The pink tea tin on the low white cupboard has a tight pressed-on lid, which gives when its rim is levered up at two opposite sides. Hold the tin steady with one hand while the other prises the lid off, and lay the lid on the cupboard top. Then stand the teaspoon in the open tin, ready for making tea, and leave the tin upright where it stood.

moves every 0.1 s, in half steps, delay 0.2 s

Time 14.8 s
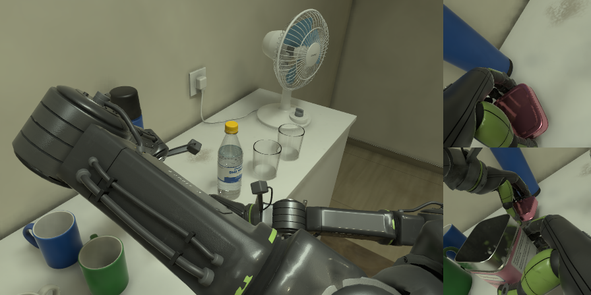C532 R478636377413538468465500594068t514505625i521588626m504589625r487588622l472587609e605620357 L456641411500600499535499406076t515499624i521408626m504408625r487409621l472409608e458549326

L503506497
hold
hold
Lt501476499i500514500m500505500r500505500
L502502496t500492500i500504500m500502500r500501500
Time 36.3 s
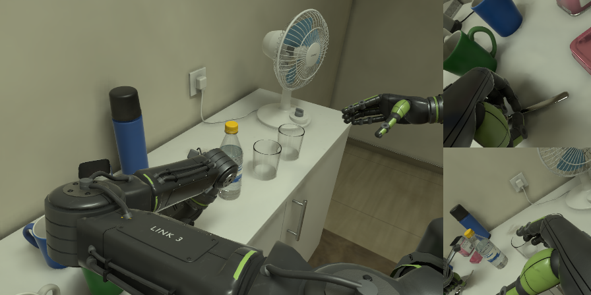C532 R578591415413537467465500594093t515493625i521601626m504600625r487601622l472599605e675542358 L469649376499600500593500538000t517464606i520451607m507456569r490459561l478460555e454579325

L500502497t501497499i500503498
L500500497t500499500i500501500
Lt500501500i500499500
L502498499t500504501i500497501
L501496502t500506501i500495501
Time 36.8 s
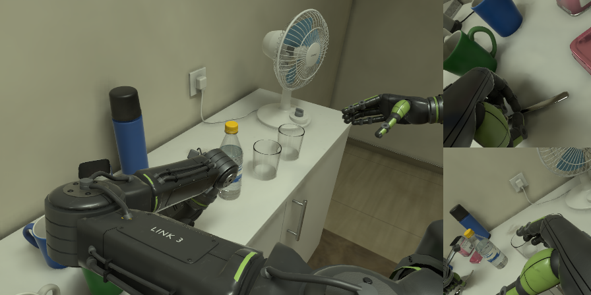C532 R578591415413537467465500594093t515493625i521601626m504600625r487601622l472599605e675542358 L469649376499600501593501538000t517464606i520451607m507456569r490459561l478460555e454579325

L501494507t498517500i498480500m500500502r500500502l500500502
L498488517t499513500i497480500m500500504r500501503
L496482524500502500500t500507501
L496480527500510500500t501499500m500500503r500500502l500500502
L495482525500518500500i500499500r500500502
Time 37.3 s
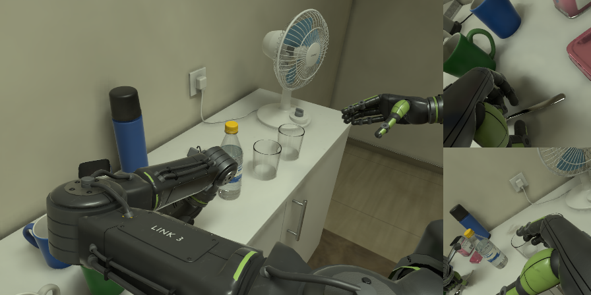C532 R578591415413538467465500594093t515493625i521601626m504600625r487601622l472599605e675542358 L469648378499600500593501538018t516478606i518434608m507456571r490459563l478460557e455579326

L497486518500526500500
L498490510502530499500l501501501
L498494504502530499500
L500496503500534500500
L501496502500556500500e482488468
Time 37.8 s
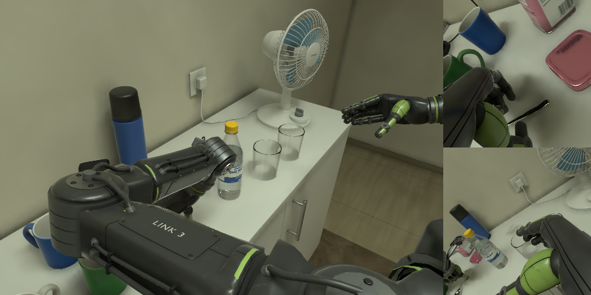C532 R578591415413537467465500594093t515493625i521601626m504600625r487601622l472599605e675542358 L468644384500600500598500520020t517477607i517429608m507456574r490460566l478460559e455577326

L500496500502576499500
L502496499502588499500
L500500497500590500500
L500498497502590499500
L502498499502592499500
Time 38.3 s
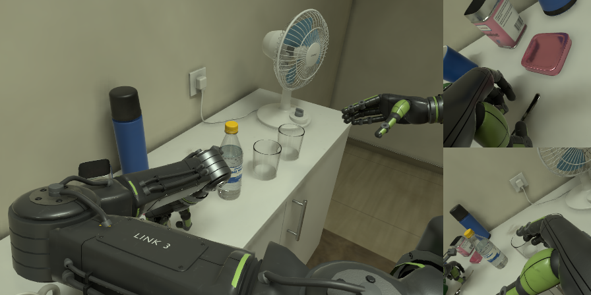C532 R578591415413538467465500594093t515493625i521601626m504600625r487601622l472599605e675542358 L468644385500600500593500464020t517477606i517429608m507456574r490460566l479461559e449575315

L502498499502592499500
L500498497500590497500
L500498497500582497500
L502498499502574499500
L500498500502568499500
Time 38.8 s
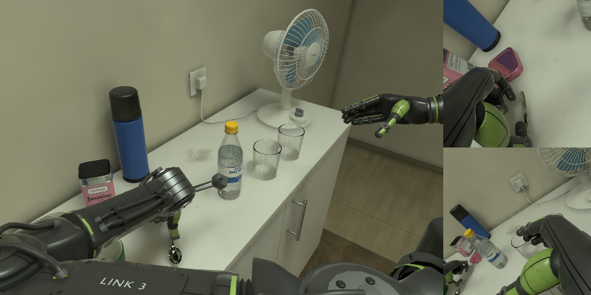C532 R578591415413538467465500594093t515493625i521601626m504600625r487601622l472599605e675542358 L468644385500600499535499406020t517477606i517429608m507456574r490460566l479461559e444574296

L500496500502564499500
L499496498502564499500
L500496497500564500500
L502498499500562500500
L504498499502554499500e501500527
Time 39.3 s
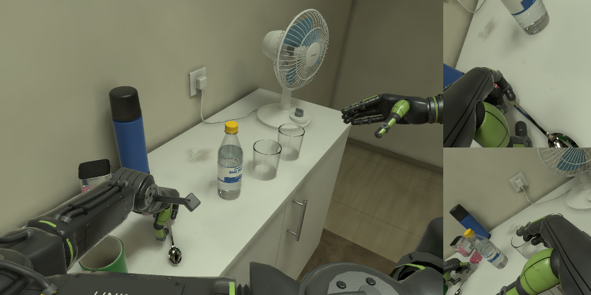C532 R578591415413538467465500594093t515493625i521601626m504600625r487601622l472599605e675542358 L467644385500600500473500404020t517477606i517429608m507456574r490460566l479461559e443573292

L504496499502540499500
L502494499500524500500
hold
hold
hold
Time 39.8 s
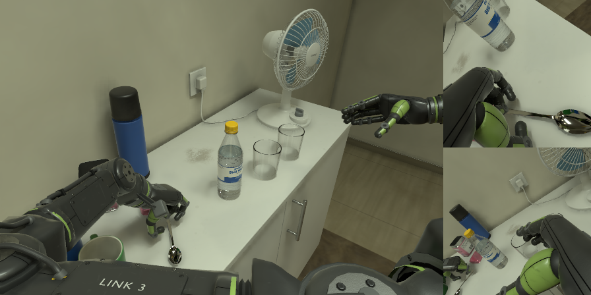C532 R578591415413538467465500594093t515493625i521601626m504600625r487601622l472599605e675542358 L468644385500600500436500423020t517477606i517429608m507456574r490460566l479461559e444573297

hold
hold
L504498499
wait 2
L503498497
hold
L502498499
L501500502
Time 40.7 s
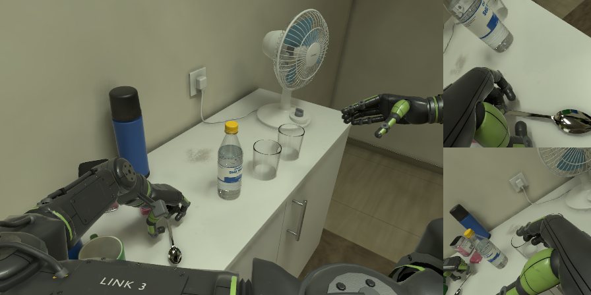C532 R578591415413538467465500594093t515493625i521601626m504600625r487601622l472599605e675542358 L468644385500600500436500424020t517477606i517429608m507456574r490460566l479461559e444573297

L501504502
L501506504
L501508504
L501508504
L501508502
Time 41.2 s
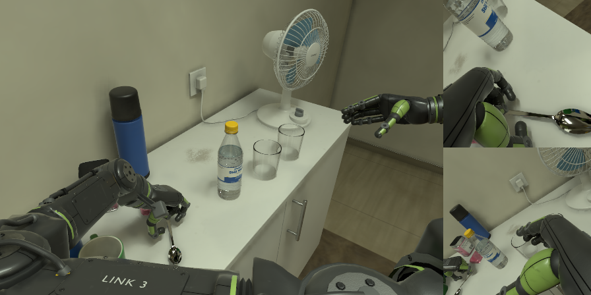C532 R578591415413538467465500594093t515493625i521601626m504600625r487601622l472599605e675542358 L468645386500600500436500423020t517477606i517429608m507456574r490460566l479461559e444574298

L501506502
L500506503
L500506503
L501508502
L504508499
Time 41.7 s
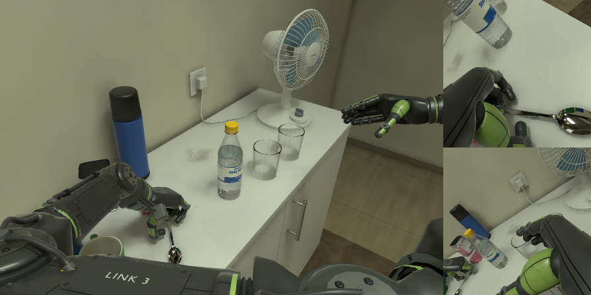C532 R578591415413538467465500594093t515493625i521601626m504600625r487601622l472599605e675542358 L467648387500600500436500423020t517477606i517429608m507456574r490460566l479461559e444575300

L503508497
L502508499
L502508499
L500496497i499500501
Li499499501
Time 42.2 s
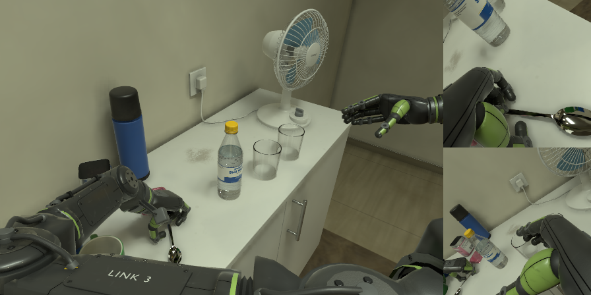C532 R578591415413538467465500594093t515493625i521601626m504600625r487601622l472599605e675542358 L468650387500600500436500424019t517477606i517430607m507456574r490460566l479461559e445576301

hold
hold
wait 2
Lt500495500i500505500
hold
hold
